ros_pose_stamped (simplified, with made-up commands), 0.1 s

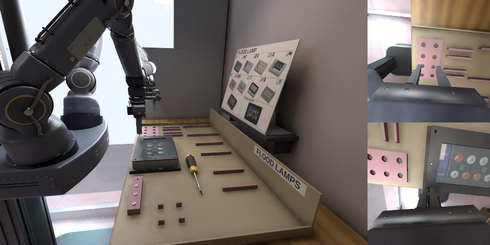R 299 114 83, 0 0 -100, 20 -98 0, 7. L 341 293 119, -1 0 -100, 100 0 -1, 38. Base. Camera 369 -672 365, 15 94 -30, 99 -15 2
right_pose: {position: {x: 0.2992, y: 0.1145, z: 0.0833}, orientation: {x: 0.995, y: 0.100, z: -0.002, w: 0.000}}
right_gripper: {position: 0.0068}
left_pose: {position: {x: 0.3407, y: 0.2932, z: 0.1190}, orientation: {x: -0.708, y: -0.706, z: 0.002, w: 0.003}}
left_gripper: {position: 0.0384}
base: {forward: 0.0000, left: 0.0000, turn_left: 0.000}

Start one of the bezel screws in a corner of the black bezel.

right_pose: {position: {x: 0.2987, y: 0.1150, z: 0.0807}, orientation: {x: 0.995, y: 0.100, z: -0.002, w: 0.000}}
right_gripper: {position: 0.0000}
left_pose: {position: {x: 0.3407, y: 0.2932, z: 0.1189}, orientation: {x: -0.708, y: -0.706, z: 0.002, w: 0.003}}
